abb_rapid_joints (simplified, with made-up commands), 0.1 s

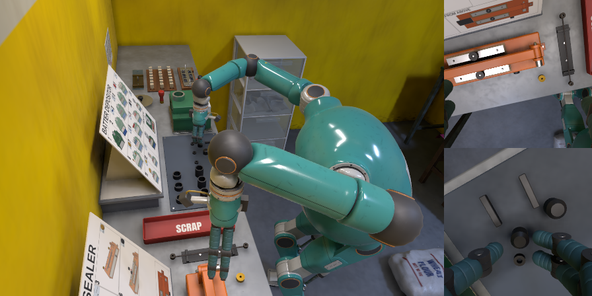R joints 106 69 -72 102 95 -89 -25, 520 -205 41, 0 -1 -100, 13 99 -1, 29, tips 0 -24 145, 12 23 147, -12 22 146. L joints 40 132 1 87 -50 104 -81, 394 464 301, 0 0 -100, 0 -100 0, 126, tips 0 75 145, 12 -74 147, -12 -74 147. Torso joints 378. Base. Camera 397 858 862, 2 -78 -63, -99 -8 7
T_ROB_R: MoveAbsJ [106.4,68.8,-71.5,102.5,94.7,-89.5,-24.7], v10, fine, tool0;
T_ROB_R: g_MoveTo 29.4;
T_ROB_R: Set_thumb [0.0,-24.0,145.4];
T_ROB_R: Set_index [11.5,22.8,146.6];
T_ROB_R: Set_middle [-11.5,22.3,146.2];
T_ROB_L: MoveAbsJ [39.6,131.6,0.8,86.7,-50.5,104.0,-81.0], v10, fine, tool0;
T_ROB_L: g_MoveTo 126.1;
T_ROB_L: Set_thumb [0.0,75.1,145.4];
T_ROB_L: Set_index [11.5,-74.1,146.5];
T_ROB_L: Set_middle [-11.5,-74.1,146.5];
Set_torso [378.4];
Set_base [0.0,0.0,0.0];

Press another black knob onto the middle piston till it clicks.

T_ROB_R: MoveAbsJ [104.9,68.5,-71.9,102.6,93.4,-88.2,-24.6], v100, fine, tool0;
T_ROB_R: g_MoveTo 29.3;
T_ROB_R: Set_thumb [0.0,-24.1,145.4];
T_ROB_R: Set_index [11.5,23.4,146.5];
T_ROB_R: Set_middle [-11.5,22.5,146.4];
